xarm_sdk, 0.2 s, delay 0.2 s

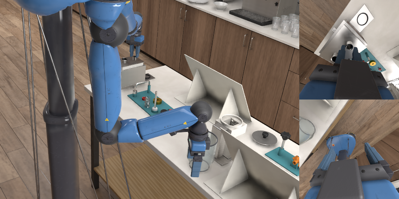R 390 -214 193, 0 0 -100, 0 -100 0, 94. L 164 809 179, 0 0 -100, 92 -38 0, 25. Base. Camera 151 -1296 1067, 5 87 -49, 100 -2 6
right.set_servo_cartesian([389.7, -214.0, 192.9, -179.9, -0.2, 0.2])
right.set_gripper_position(850)
left.set_servo_cartesian([164.0, 808.7, 178.7, 179.9, 0.1, 67.4])
left.set_gripper_position(230)
base.move(0.0, 0.0, 0.0)

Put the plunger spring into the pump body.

right.set_servo_cartesian([389.7, -214.1, 192.9, -179.9, -0.2, 0.2])
left.set_servo_cartesian([169.2, 790.4, 187.9, 179.9, 0.1, 69.0])
left.set_gripper_position(390)
base.move(0.1, -0.1, 0.0)
